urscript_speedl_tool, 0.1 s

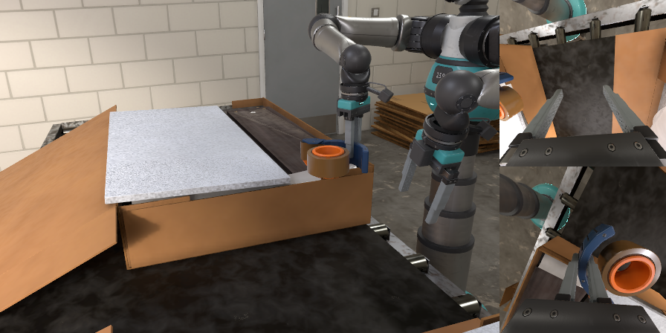R 245 365 1027, 2 100 1, -74 2 -67, 15. L 303 364 735, -8 95 29, 27 30 -92, 80. Camera 647, -1 36 93, 100 4 0

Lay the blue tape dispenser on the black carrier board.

speedl(in_tool([0.092, 0.067, 0.134, -0.04, 0.00, -0.37]), a=5) # right
rq_move(255) # right
speedl(in_tool([0.000, 0.000, 0.000, 0.00, 0.00, 0.00]), a=5) # left
rq_move(0) # left
